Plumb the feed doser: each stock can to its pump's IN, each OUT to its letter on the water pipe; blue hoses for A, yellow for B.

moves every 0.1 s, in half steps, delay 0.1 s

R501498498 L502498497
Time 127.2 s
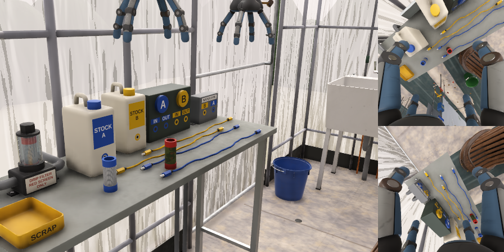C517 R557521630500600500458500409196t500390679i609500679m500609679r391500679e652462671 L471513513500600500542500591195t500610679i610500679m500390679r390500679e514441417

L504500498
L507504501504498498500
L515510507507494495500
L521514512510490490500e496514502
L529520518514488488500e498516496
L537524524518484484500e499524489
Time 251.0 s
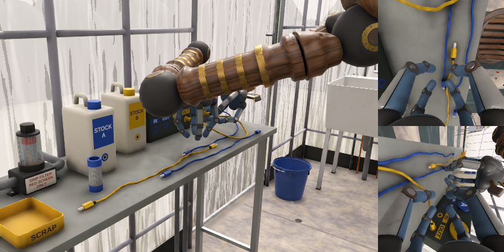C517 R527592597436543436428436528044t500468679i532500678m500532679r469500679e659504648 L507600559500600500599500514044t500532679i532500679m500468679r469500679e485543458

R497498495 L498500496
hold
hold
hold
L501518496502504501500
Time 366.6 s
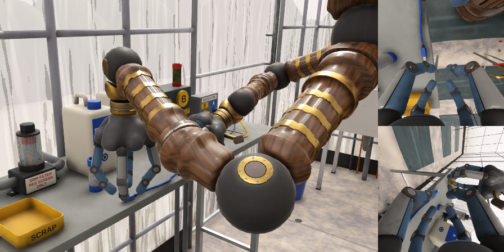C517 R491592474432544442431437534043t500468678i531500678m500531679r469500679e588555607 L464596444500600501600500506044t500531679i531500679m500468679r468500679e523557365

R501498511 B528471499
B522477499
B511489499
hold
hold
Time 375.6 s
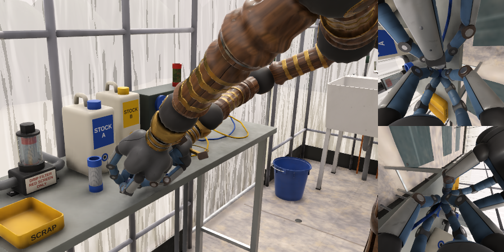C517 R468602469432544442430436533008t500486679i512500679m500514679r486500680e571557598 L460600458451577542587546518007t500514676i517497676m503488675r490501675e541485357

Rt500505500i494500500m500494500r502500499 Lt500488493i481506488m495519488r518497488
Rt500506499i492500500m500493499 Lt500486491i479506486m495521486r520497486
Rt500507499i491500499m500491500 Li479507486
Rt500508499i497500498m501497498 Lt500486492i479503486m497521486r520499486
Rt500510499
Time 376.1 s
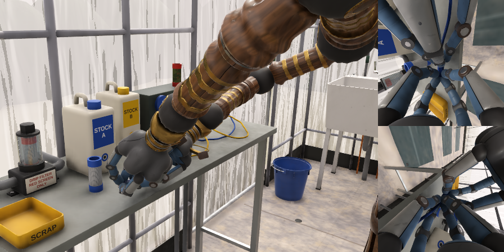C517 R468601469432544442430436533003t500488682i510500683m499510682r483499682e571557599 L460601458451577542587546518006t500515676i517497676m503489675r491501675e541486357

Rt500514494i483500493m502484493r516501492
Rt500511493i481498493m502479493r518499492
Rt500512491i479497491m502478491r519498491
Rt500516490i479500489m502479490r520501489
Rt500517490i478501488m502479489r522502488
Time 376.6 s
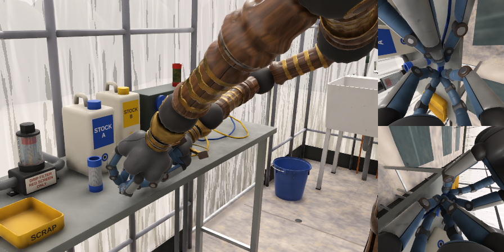C517 R468601470432544442431436533000t500488683i509499683m498508683r483498683e571557599 L460601457451577542587546518006t500515676i517496676m503489675r491501675e541486357

Rt500518490i477501488m503478489r523503487
Rt500519489i475501487m503478488r524503486
Rt500520489i474502486m503477487r526503485
Rt500521488i473502485m503476487r527504484
Rt500522487i471502484m503475485r528504483
Rt500523487i470502483m503473484r529504482
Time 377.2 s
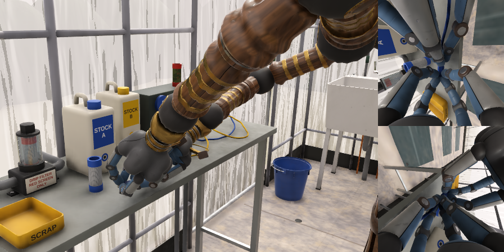C517 R468601470432544442431436533000t500487683i509498683m497506682r483496683e571557599 L460601457451577541587546517006t500515676i517496676m504489675r491502675e541486357

Rt500524486i469502482m503473484r530504481
Rt500525485i468502481m503472483r531504480
Ri467502480m503471482r532504479
Rt500526484i465502479m503470481r534504478
Rt500527483i464502477m503468480r535504477
Rt500528483i463502477m503467479r536505476
Rt500529482i462502475m503466478r537505475
Ri461502475m503465477
Rt500530481i460502473m503464476r539505473
Rt500531480i458502472m503463474r540505472
Ri457502471m503461473r541505471
Rt500532479i456502470m503460472r541505470
Rt500533479i455502469m503459471r542504469
Rt500534478i454502468m503458470r543505468
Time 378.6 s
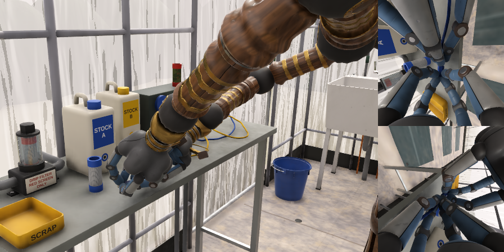C517 R468601470432544442431436533000t500488683i508498683m497505682r484496683e571557599 L460601457451577542587546517006t500515676i517496676m504489675r491502675e541486357

Rt500534477i453502467m503457468r544505467
Rt500535476i453502465m503456467r545504465
Rt500536475i452502464m503455465r546504464
Ri451502463m503454465r547504463
Rt500537474i450502461m503453463r548504462
Rt500538473i449502460m503452462r549504461
Ri448502459m503451461r549504460
Rt500539471i447502457m503450459r550504458
Rt500540471i446502456m503449458r551504457
Rt500540470i445502455m503448457r552504456
Rt500541470i444502454m503447456r552504455
Rt500542469i443502452m503446454r553504454
Rt500542468i443502451m503445453r554505453
Rt500543467i442502449m503445451r555505451
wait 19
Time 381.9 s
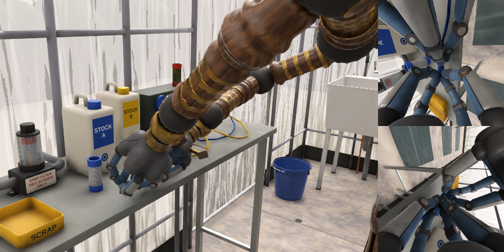C517 R468601470432544442431436533000t500488682i508498683m497505682r484495682e571557599 L460601457451577542587546517006t500515676i517496676m504489675r491502675e541485357

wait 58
Lt500488492i482504488m496517488r516498488
Lt500500497i495504495m496502496r501498496
Lt500512501i509504501m496486502r483498502
Lt500516503i515504503m496480505r477498505
Lt500516503i515502504m497479505r478499505
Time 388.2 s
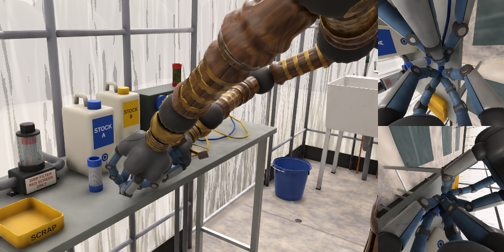C517 R468601469432544442431436533000t500488682i508498683m498505681r484496682e571557599 L460601458451577542587546517013t500519676i518498675m502486674r487500674e541485357

Lt500507502i508500503m499489503r489500503
Li503500501m500497501r497500501
Lt500499500
hold
hold
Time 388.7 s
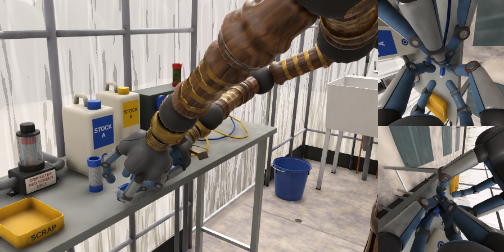C517 R468602469432544441430436533000t500488682i508498683m498505681r484495682e571557598 L460600458451576542587546518045t500533679i532500679m500468679r468500679e541486357

L504492495497500498500
L507482488493500492500
L503472480490500487500
L495468471487500485500e462376572
R503498502 L488470470487500487500e462384577
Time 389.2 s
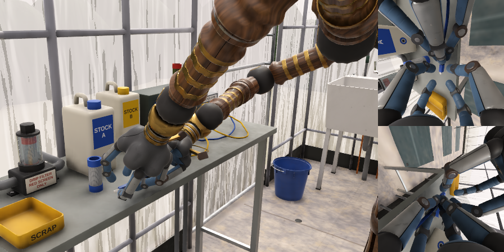C517 R468602469432544442430436533000t500488682i508498683m498504681r484495682e571557598 L461598455456581539590542516044t500532679i532500679m500468679r468500679e537473363

R505498504 L487474472490500490500e468404574
R508496503 L485478473490500490500e478436554
R509494505499502502500 L486480479493500489500e487466533
R508482509499506502500 L483482492499498492500e488486519
R509474512499512502500 L482482504502496491500e488502506
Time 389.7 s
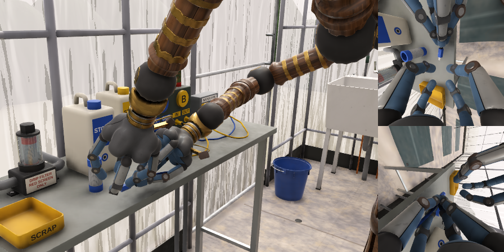C517 R468601470431544442431436534000t500488682i508498683m498504681r484495682e571558599 L457592447465588531594533513044t500532679i532500679m500468679r468500679e533452377

R507476511499518502500 L482486506505496487500e496530482
R505488509499526504500e521554473 L489490504510494477500e507572449
R501496508498532506500e525568459 L497494500514492473500e512598436
R499500507498536506500 L501496498516492470500
R499502507498538506500 L500498500516492470500
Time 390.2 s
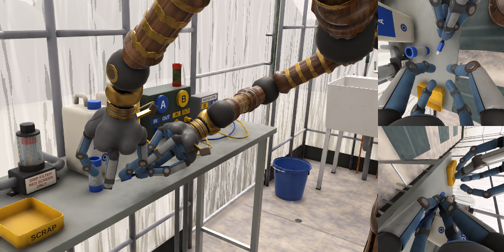C517 R469597473421541455440435547000t500488682i508498683m498504681r484495682e576569595 L453589448478591536597516519044t500532679i532500679m500468679r468500679e534462370

R498504509499538504500e511546437 L495496503518494471500
R497504510501538506500e502532436 L491494505519494472500
R497500510501538506500e498524435 L489492507519494472500
R498500509500538503500 L487492507519496472500
R497498510500538503500 L484490508521498473500
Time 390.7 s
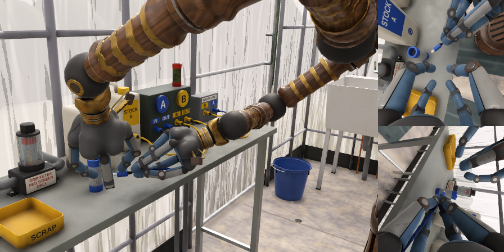C517 R467598477409538484461434564000t500488682i508498683m498504681r484495682e579581580 L452588449500586551596485525044t500532679i532500679m500468679r468500679e532482363

R497500508502536504500 L481488508521498473500
R495498509502536504500e479494430 L481486508523498474500e463560514
R497498510500538503500e477486429 L477484510523500477500
R497496510500538503500e477484426 L476484511523500477500
R495496509503538502500 L477484510522502479500
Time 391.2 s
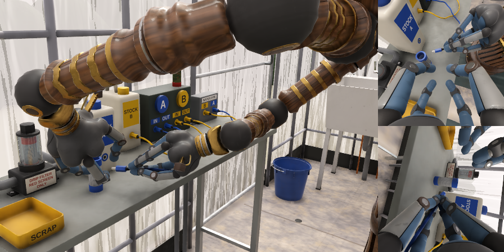C517 R465598481408536516486433573000t500488682i508498683m498504681r484495682e576581563 L446584452519571567588457520044t500532679i532500679m500468679r468500679e524498365

R494498511503536502500 L478484508519502482500
R494500511502536504500 L481484508517502488500e477576520
R493500512503536505500 L487488507513502490500e481574518
R493500512505534504500 L492494504509500492500e485548516
R489504514503530502500
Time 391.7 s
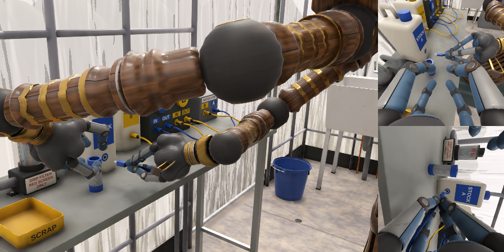C517 R463598485417533546513432572000t500488682i508498683m498504681r484495682e572576544 L440580454530555578580441510044t500532679i532500679m500468679r468500679e517514370

R485502516500524503500 L502494501502500501500
R485508519500518503500
R486506517502512501500
R493504509
hold
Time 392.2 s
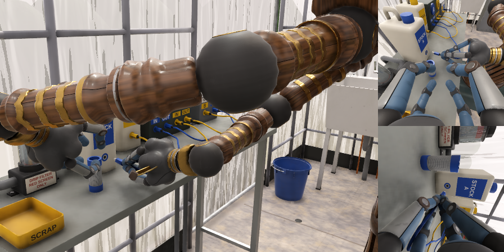C517 R459600490428530563529431566000t500488682i508498683m498504681r484495682e569570531 L440579455531553579580440509044t500532679i532500679m500468679r468500679e516516371

hold
hold
hold
hold
L503470502497500500500t500502500i502500500m500498500r498500500e499508502
L503442510494498501500t500508500i508500500m500492500r492500500e508512496
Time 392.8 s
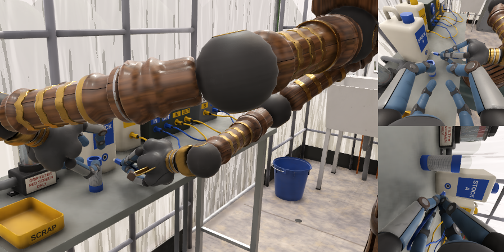C517 R458601490428530563529431566000t500488682i508498683m498504681r484495682e569570531 L440579455531553579580440509044t500532679i532500679m500468679r468500679e516516371

L500432526488492506500t500513500i513500500m500487500r487500500e509492492
L496440540481488508500t500516500i516500500m500483500r483500500e500462497
L495456552475486509500t500516500i518500500m500482500r482500500e489438504
L490472558471484511500t500517500i518500500m500482500r482500500e482428514
L487482561470484509500t500517500i518500500m500482500r482500500e476422524
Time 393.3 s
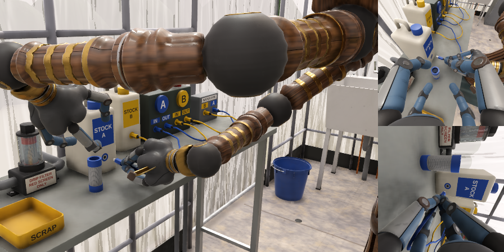C517 R458600490428530563529431566000t500488682i508498683m498504681r484495682e570570531 L438565462522565573581446523081t500551679i549500679m500450679r450500679e518508369

L485480562471484508500t500517500i518500500m500482500r482500500e469414537
L483476563469484507500t500517500i518500500m500482500r482500500
L484470566469484507500t500517500i518500500m500482500r482500500
L483468568471484505500i513500500
L483468568469484504500e453430580
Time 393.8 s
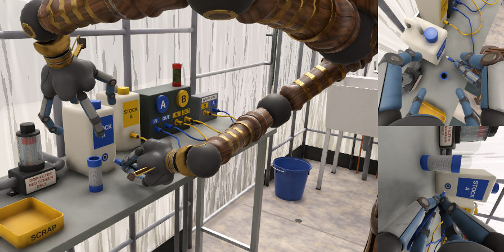C517 R458601490428530563529431566000t500488682i508498683m498504681r484495682e569570531 L432561479508584553578462549137t500579679i578500679m500422680r422500679e510484380

L483466568468484503500e450454583
L484466569468484503500e447478583
L486466570469484501500e448492586
L490466571469486501500e447498593
L494468569469486501500e449508595
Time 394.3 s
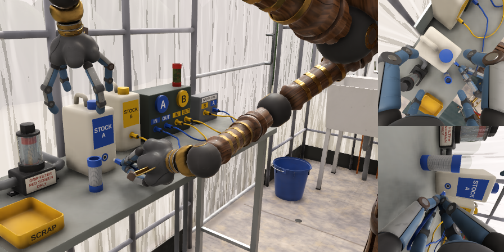C517 R458601490428530563529431566000t500488682i508498683m498504681r484495682e569570531 L427553496501596527570480569149t500584679i584500679m500416679r416500679e497471402

L498472567470486502500e451512599
L502484560474488500500
L504496547479492501500
L504498524487496500500
L503498505
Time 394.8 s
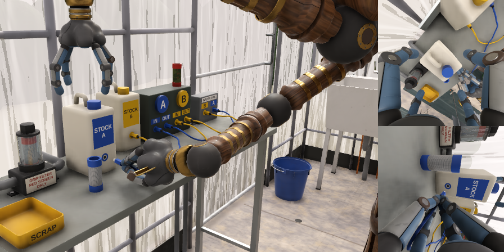C517 R458601490428530563529431566000t500488682i508498683m498504681r484495682e570570531 L425548512500600502561499579149t500585679i585500679m500416679r416500679e486470426

hold
hold
hold
hold
hold
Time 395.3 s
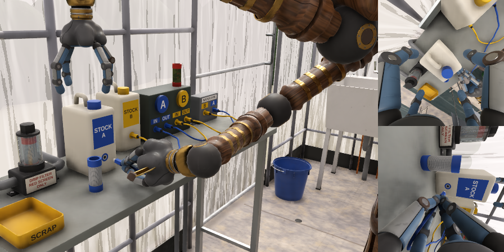C517 R458601490428530563529431566000t500488682i508498683m498504681r484495682e569570531 L425548513500600500561500580149t500585679i585500679m500416679r416500679e486470428

hold
hold
hold
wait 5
L504502501
L504522501
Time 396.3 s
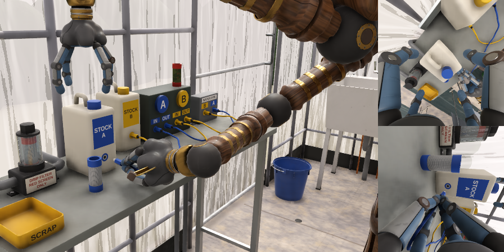C517 R458601490428530563529431566000t500488682i508498683m498504681r484495682e570570531 L425548513500600500561500579149t500585679i585500679m500416679r416500679e486470428

L504542501
L503554500
L503556500e490530503
L503556500
L504554501
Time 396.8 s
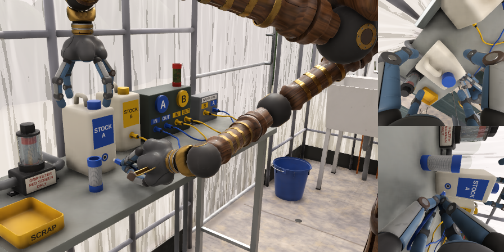C517 R458601490428530563529431566000t500488682i508498683m498504681r484495682e569570531 L425560513500600500561500580149t500585679i585500679m500416679r416500679e484476428

L504554501
L504552501
L502542501e492524507
L503534500
L504516501
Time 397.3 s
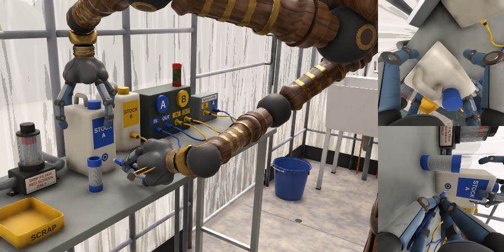C517 R458601490428530563529431566000t500488682i508498683m498504681r484495682e569570531 L425575513500600500561500580149t500585679i585500679m500416679r416500679e482484428

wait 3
L503498500
hold
Lt500493500i496500500m500503500r504500500
hold
Lt500495500i496500500m500503500r504500500
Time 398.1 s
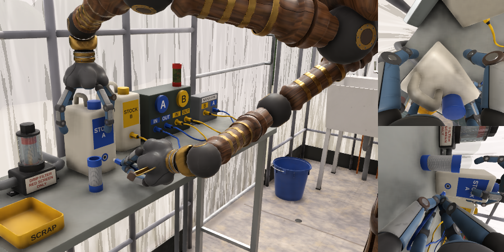C517 R458601490428530563529431566000t500488682i508498683m498504681r484495682e570570531 L425577513500600500561500580147t500583679i584500679m500416679r417500679e481485428

Li496500500m500504500r504500500
Li496500500r505500500
Lt500499500i496500500m500504500r505500500
Lt500498500i495500500m500504500r505500500
Lt500497500m500504500r505500500
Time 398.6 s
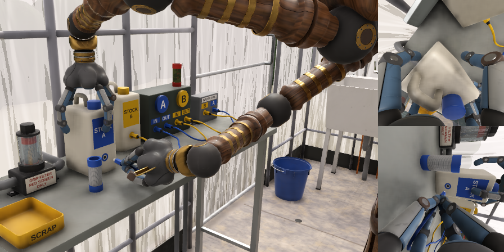C517 R458601490428530563529431566000t500488682i508498683m498504681r484495682e570570531 L425577513500600500561500580136t500578679i577500679m500422679r424500679e481485428

Lt500497500i495500500m500504500r505500500
Lt500496500i495500500m500504500r505500500
Lt500496500i500500499m500504500r499500500
Lt500496500i501500500m500504500r499500500
Lt500495500m500505500
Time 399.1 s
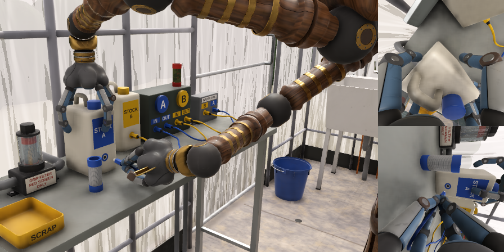C517 R458601490428530563529431566000t500488682i508498683m498504681r484495682e570570531 L425577513500600500561500580124t500572679i574500679m500428679r426500679e481485428

Lt500495500m500505500
Lt500495500m500505500
Lt500495500m500505500
L503500500t500495500m500505500
L503502500t500495500m500506500
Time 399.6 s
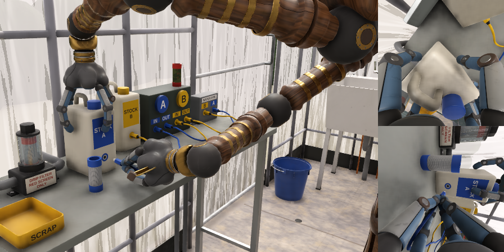C517 R458601490428530563529431566000t500488682i508498683m498504681r484495682e570570531 L425577513500600500561500580109t500564679i575500679m500435679r426500679e481485428

L503504500500498500500t500495500m500506500
Lt500495500m500506500
Lt500495500m500506500
Lt500500499m500506500
Lt500493498i489500499m500511497r510500499
Lt500478493i468500494m500531489r532500494
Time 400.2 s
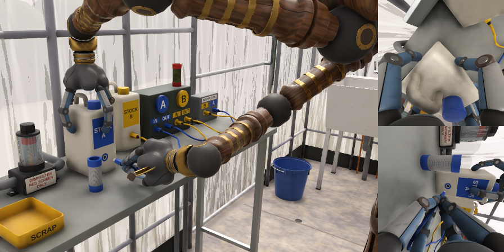C517 R458601490428530563529431566000t500488682i508498683m498504681r484495682e570570531 L425578513500600500560500580097t500559679i575500679m500443680r426500679e481485428

Lt500464487i450500486m500547478r550500485
Lt500461485i446500483m500551475r554500483
hold
L504494501
Lr553501483
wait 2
R487492495 L503500502
R472488493 L503506502
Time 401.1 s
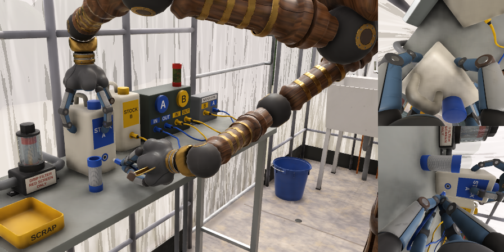C517 R458601490428530563529431566000t500488682i508498683m498504681r484495682e569570531 L425578513500600500560500580093t500557678i572500678m500445679r429499678e481485428

R474488497 L504506501
R483496505
R490498510
R494498511
R495496506
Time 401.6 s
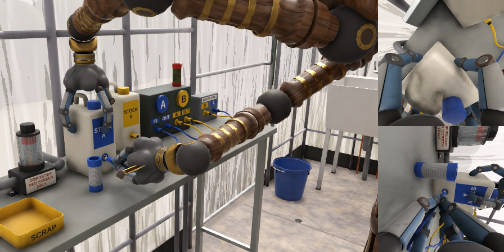C517 R452599490428530563529431566000t500488682i508498683m498504681r484495682e568566527 L425578513500600500560500580092t500557678i572500678m500444678r429499678e481486428

R495496506
R496496505
R497498508
R496498512
R495500519
